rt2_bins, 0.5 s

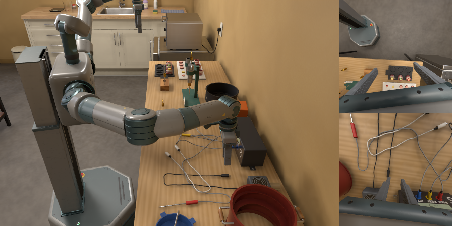R 655 -514 72, 11 -2 -99, 27 96 1, 36. L 444 573 342, 0 0 -100, 0 100 0, 128. Base. Camera 229 -1222 814, 20 81 -55, 97 -23 1

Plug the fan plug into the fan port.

0 122 115 127 127 129 127 183 128 128 128 128 128 128 0 128 128 128
